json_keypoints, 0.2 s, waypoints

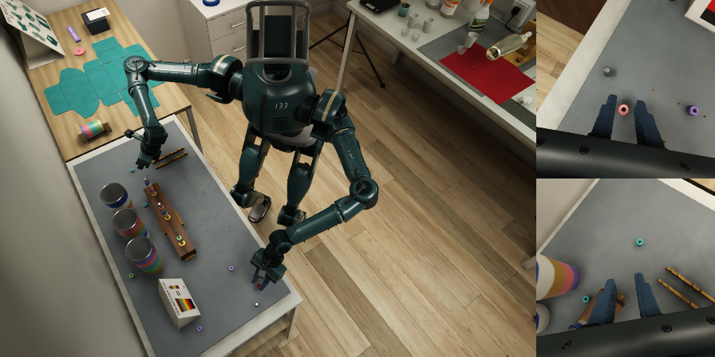R 427 -386 149, 16 -47 -87, -95 -32 0, 26. L 620 220 59, 48 -14 -86, -27 -96 1, 26. Base. Camera 921 413 1287, -48 -24 -84, -44 90 -1
{"right": {"points": [407.4, -329.4, 252.8, 448.7, -378.3, 148.7, 405.4, -393.1, 148.5]}, "left": {"points": [561.9, 237.1, 163.1, 613.9, 198.5, 59.6, 626.0, 242.4, 59.3]}, "base": [0.0, 0.0, 0.000]}

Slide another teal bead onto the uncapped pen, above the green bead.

{"right": {"points": [413.3, -382.8, 226.2, 445.9, -437.9, 122.1, 400.8, -445.6, 122.2]}, "left": {"points": [562.1, 237.2, 163.2, 613.8, 198.3, 59.6, 626.3, 242.1, 59.4]}}
